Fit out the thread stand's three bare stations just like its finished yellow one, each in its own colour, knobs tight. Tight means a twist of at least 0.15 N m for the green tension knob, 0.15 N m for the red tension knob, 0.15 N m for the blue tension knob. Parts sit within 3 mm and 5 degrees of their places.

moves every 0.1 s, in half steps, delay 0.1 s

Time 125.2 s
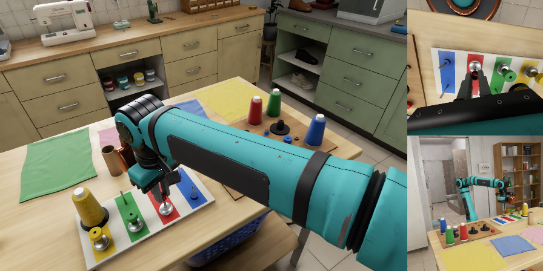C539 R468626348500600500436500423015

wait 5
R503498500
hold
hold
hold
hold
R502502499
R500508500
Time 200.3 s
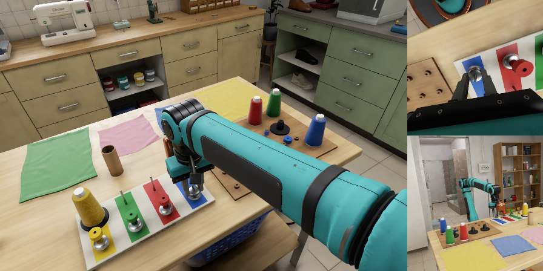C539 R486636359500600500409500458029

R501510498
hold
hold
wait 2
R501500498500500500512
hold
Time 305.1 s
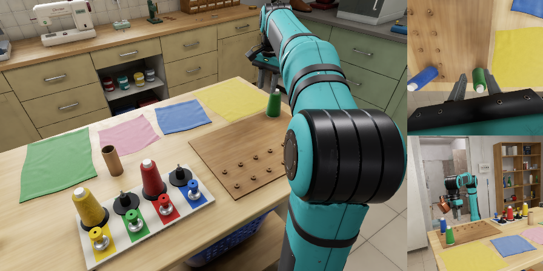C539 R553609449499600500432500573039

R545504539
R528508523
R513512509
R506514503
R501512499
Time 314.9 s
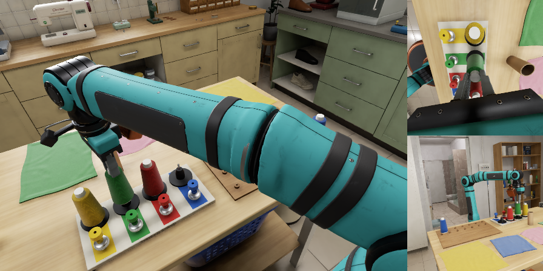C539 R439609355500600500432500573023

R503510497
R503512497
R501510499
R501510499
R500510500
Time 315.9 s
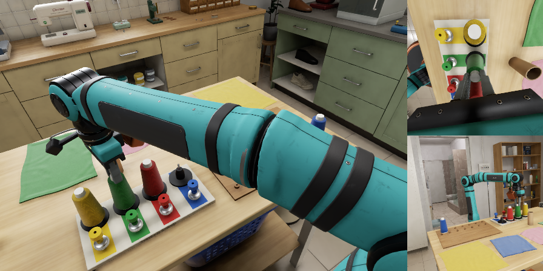C539 R439615355500600500432500573023

hold
R501500499500500500516
hold
hold
hold
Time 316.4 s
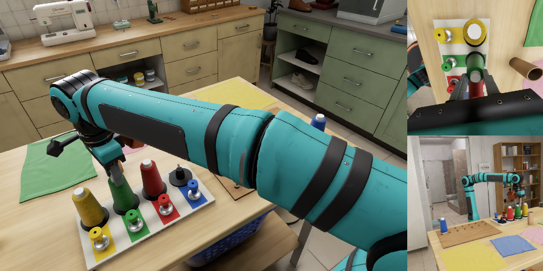C539 R439616355500600500432500573039

R501496499
R503484500
R510468501
R539450511
R572440526
R610442540
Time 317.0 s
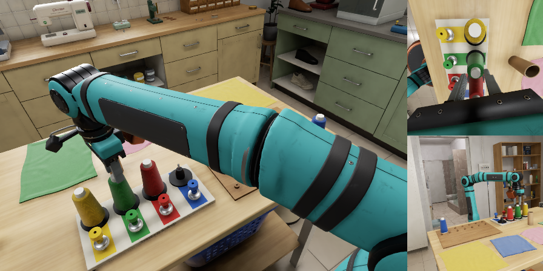C539 R441612356500600500432500573039

R636452550
R652466557
R658476560
R661484560
R661488560
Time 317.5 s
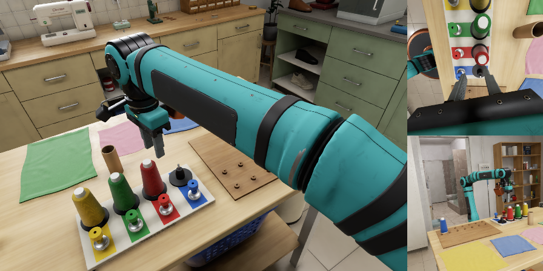C539 R468602366499600499432500573039

R661492559
R661496559
R661500560
R661502559
R662504561
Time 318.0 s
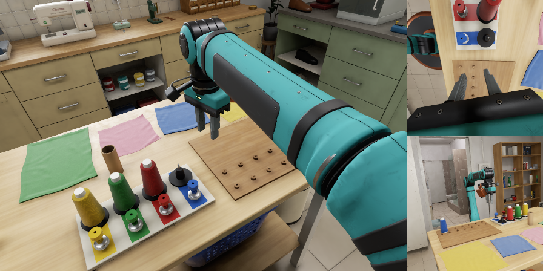C539 R501601379499600499432500573039

R662504561
R662506561
R663508559
R663512559
R662514561
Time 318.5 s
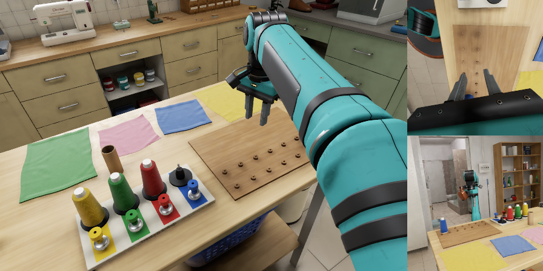C539 R535602392499600499432500573039

R661514559
R661516559
R655518557
R645520553
R620522544
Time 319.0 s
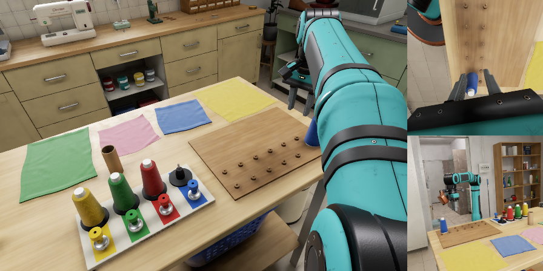C539 R568605405499600500432500573039

R595520533
R563518520
R540514513
R519516506
R507516501
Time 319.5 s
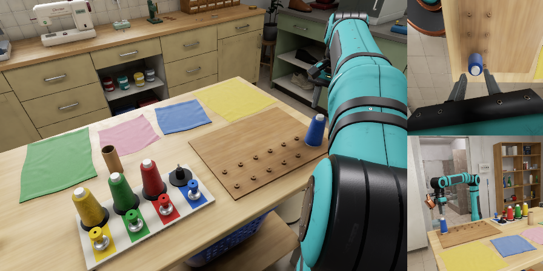C539 R587610412500600500432500573039

R501512499
R500506497
R500502497
hold
hold
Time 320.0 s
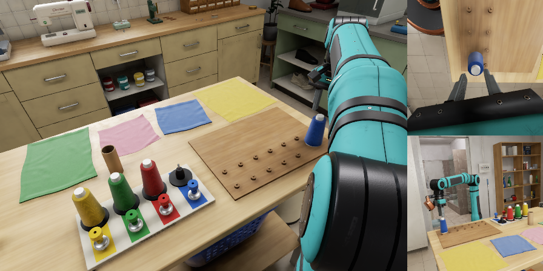C539 R588612413500600500432500573039

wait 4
R498498496
hold
hold
hold
R500504497
R498510496
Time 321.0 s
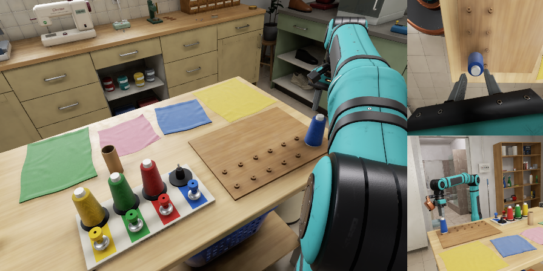C539 R588613413500600500432500573039

R496520496
R496526496
R497526497
R499518499
R500510497
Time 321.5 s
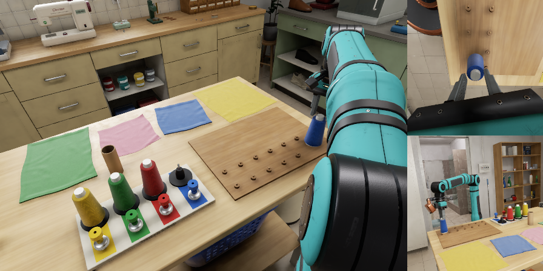C539 R587617413500600500432500573039

hold
hold
hold
R500498497500500500474
hold
hold
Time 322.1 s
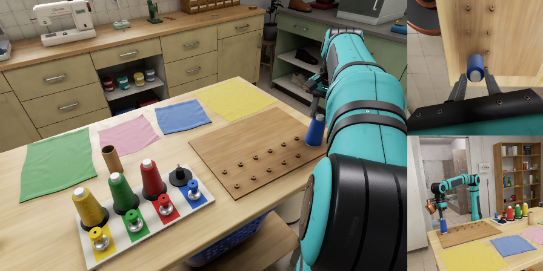C539 R587619413500600500432500573035

hold
R500494497
R500482497
R496468496
R471452490
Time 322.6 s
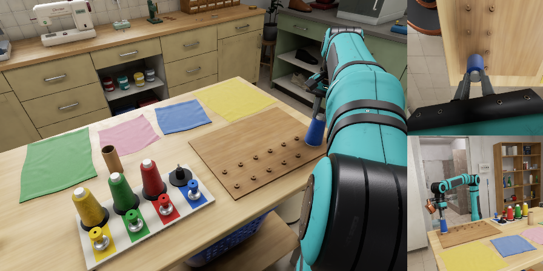C539 R587617413500600499432500573023

R440442479
R398438465
R368442454
R348452449501500501500
R341460448
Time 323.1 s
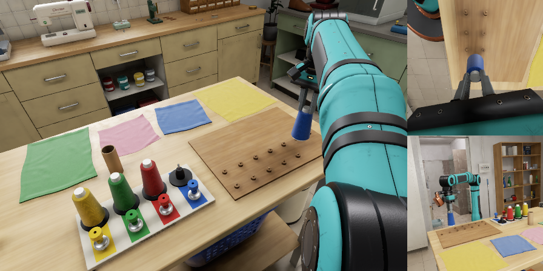C539 R570606407501600500432501573023

R337466446
R335470445
R334474443
R335476445
R335478445
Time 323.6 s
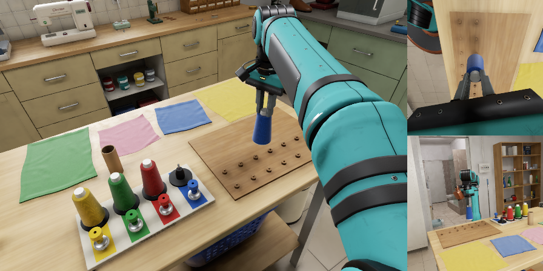C539 R535600396501600500432501573023

R335482445
R335486445
R337488446
R347492450
R363494454
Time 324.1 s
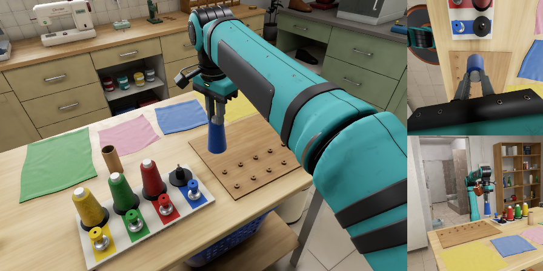C539 R500597385501600501432500573023

R387498463
R410500468
R434504477
R450504483
R469506490
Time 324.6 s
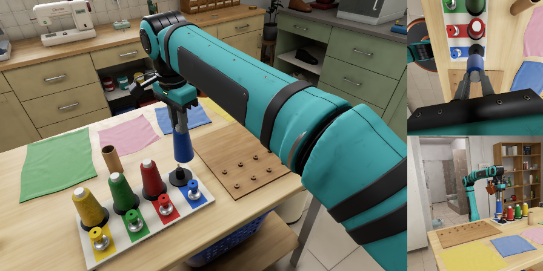C539 R479597378500600500432500573023

R479508494
R490512496
R496514496
R500512497
R501508499
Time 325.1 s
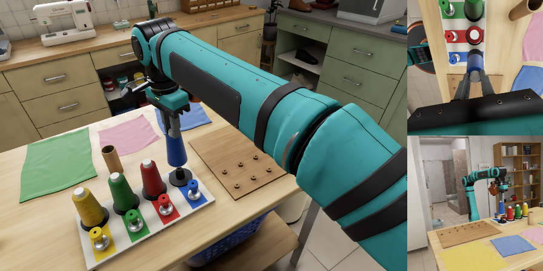C539 R475600377500600500432500573023

hold
R501500499
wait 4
R503498500
hold
hold
